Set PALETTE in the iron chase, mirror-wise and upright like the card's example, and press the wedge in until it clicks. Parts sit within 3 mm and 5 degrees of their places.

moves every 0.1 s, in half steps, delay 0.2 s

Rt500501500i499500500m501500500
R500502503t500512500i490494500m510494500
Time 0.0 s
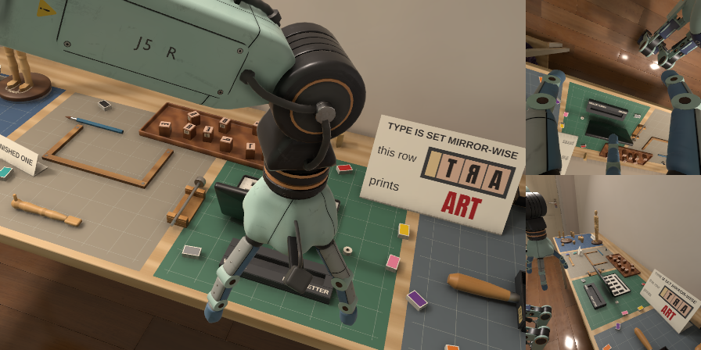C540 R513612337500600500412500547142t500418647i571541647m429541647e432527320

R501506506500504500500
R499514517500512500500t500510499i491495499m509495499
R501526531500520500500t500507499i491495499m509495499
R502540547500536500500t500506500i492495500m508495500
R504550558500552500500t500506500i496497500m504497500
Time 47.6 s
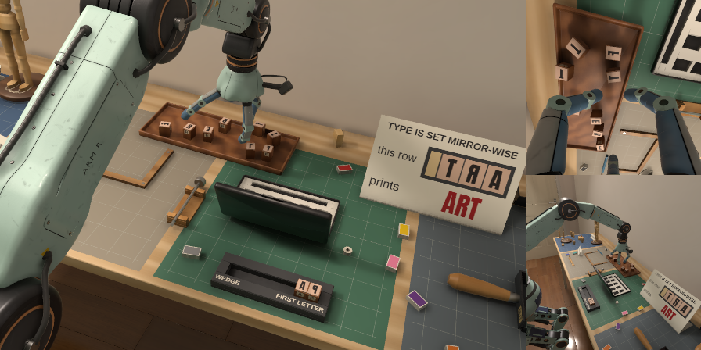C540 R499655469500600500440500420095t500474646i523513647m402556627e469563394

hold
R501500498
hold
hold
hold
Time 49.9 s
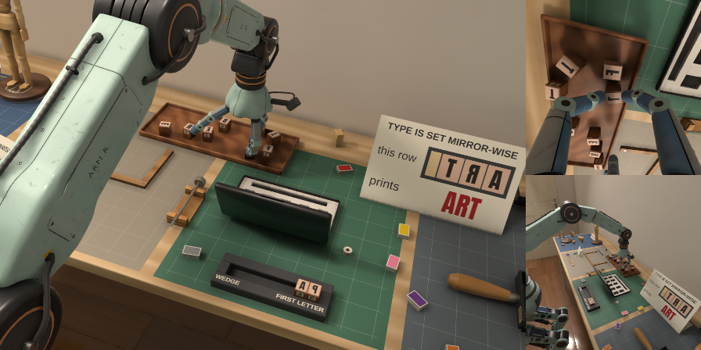C540 R504663468500600501440501420087t500479647i518511647m402556627e471566395

Rt500507498i493493497
Rt500507497i492491495
Rt500508496i492489494
Rt500508495i492488493
hold
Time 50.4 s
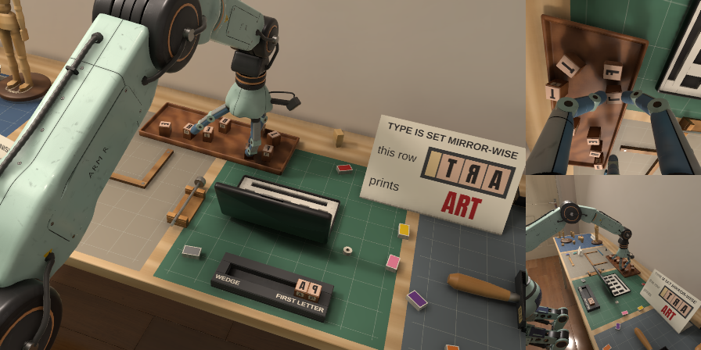C540 R504663468500600501440501420086t500481647i517512647m402556627e471566395

hold
R500496500
R500490500
R500476500
R500464497498502499500
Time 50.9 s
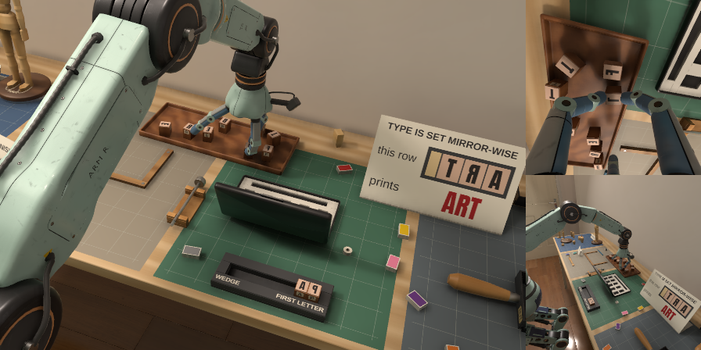C540 R504662468500600500440501420085t500480646i516511646m402556627e471566395

R503450480497514500500
R508440463499528502500
R511436446500546500500
R511436433500560500500
R513438427499568502500
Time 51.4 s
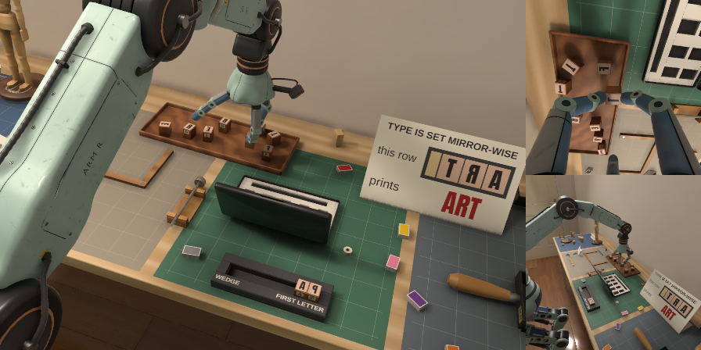C540 R505648460500600500424500435085t500480646i516511646m402556627e470555387

R513444427499574502500
R513450427497578500500
R513454427497580500500
R515462428497580500500
R514466425497584500500
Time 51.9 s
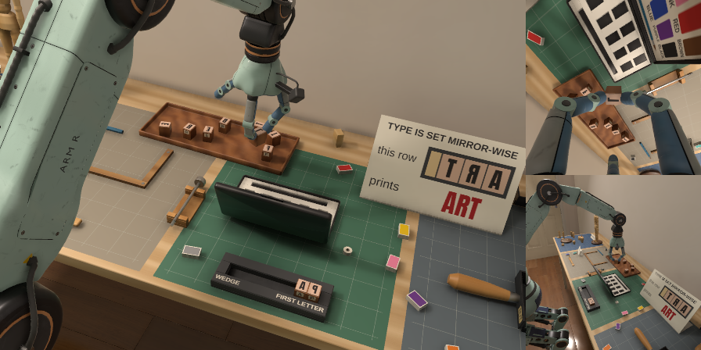C540 R509633440500600500400500499085t500480646i516511646m402556627e466540371

R514470425497584500500
R514474425497584500500
R513480424497584500500
R514486423498586499500
R514494423498584499500
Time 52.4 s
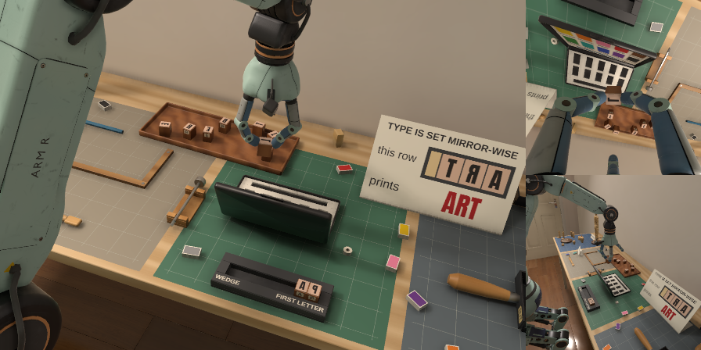C540 R512626419500600499430500572085t500480646i516511646m402556627e462532357

R515502421497584500500
R515512421497584500500
R514520423498582499500
R513534424498580499500
R513546430497576500500
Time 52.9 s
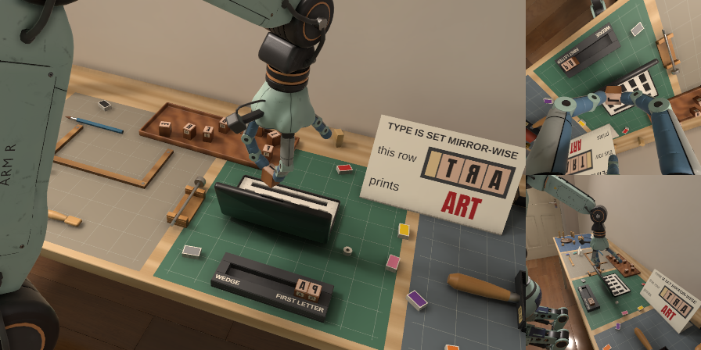C540 R516627400499600499495501600085t500480646i516511646m402556627e457527348

R513560437497574500500
R510568444497570498500
R507570458497558498500
R505566471498546499500
R503554482498534499500
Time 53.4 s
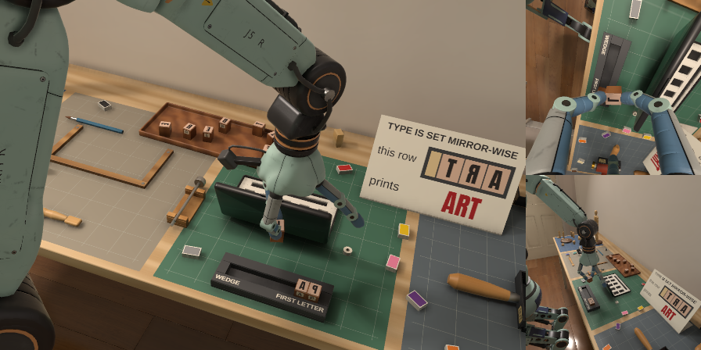C540 R519644381499600498565502576085t500480646i516511646m402556627e461528348

R502538491498520499500
R500524497500512500500
R500512500
R500504500
hold
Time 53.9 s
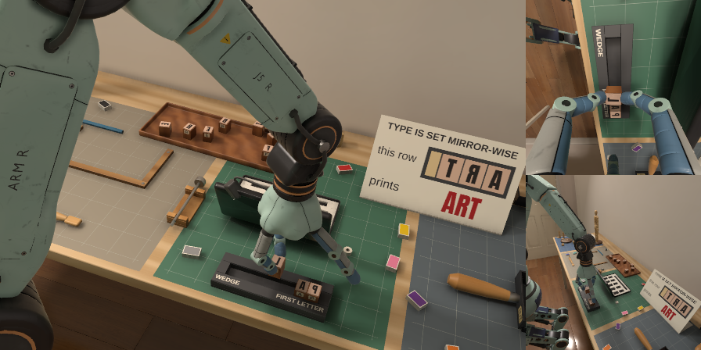C540 R519654379499600498578503562085t500480646i516511646m402556627e466530351

hold
R503502500
R506504499
R512510497498496499500
R518518496497494500500
R519524495497494500500
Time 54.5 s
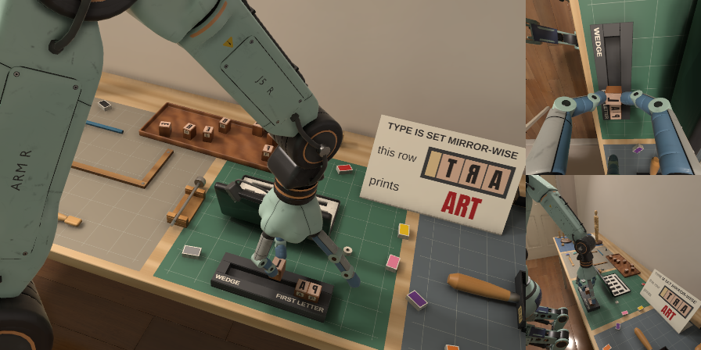C540 R520655378499600498578502563085t500480646i516511646m402556627e468531352

R516526495
R510524497
R503520500
R503516500
R506514499
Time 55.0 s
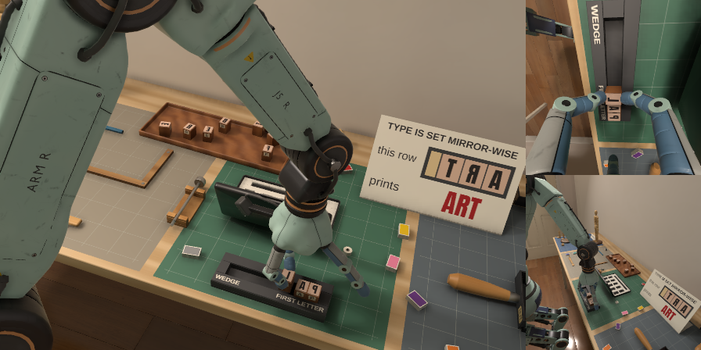C540 R524661377499600496575503566085t500480646i516511646m402556627e473534355

R507508498
R507504498
hold
hold
hold
